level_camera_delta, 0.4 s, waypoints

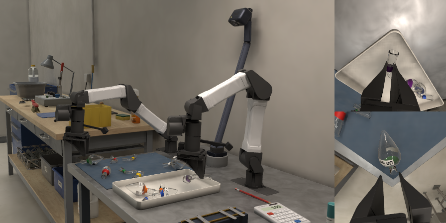R -364 425 1638, -8 100 0, -8 0 -100, 37. L 131 422 1316, -4 100 2, -28 1 -96, 13. Camera 1331, 0 14 99, 100 -1 0

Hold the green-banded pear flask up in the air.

R506527502502500497499 L503513500500500498495
